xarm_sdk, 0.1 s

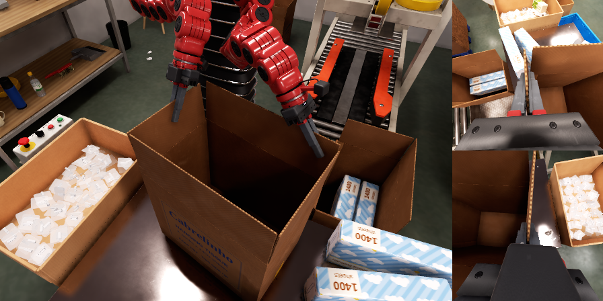R 636 198 1203, 53 -4 -85, -22 -97 -9, 4. L 593 593 1208, 20 65 -74, 97 -22 7, 4. Camera 1112 584 1731, -60 -28 -75, -43 90 0
right.set_servo_cartesian([636.0, 198.0, 1202.5, -173.7, -31.8, -16.1])
right.set_gripper_position(38)
left.set_servo_cartesian([592.6, 592.7, 1207.5, 174.7, -42.2, 80.8])
left.set_gripper_position(39)

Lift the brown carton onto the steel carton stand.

right.set_servo_cartesian([637.8, 197.9, 1211.1, -173.9, -32.3, -15.7])
right.set_gripper_position(0)
left.set_servo_cartesian([590.1, 593.7, 1215.6, 174.6, -42.4, 81.4])
left.set_gripper_position(0)
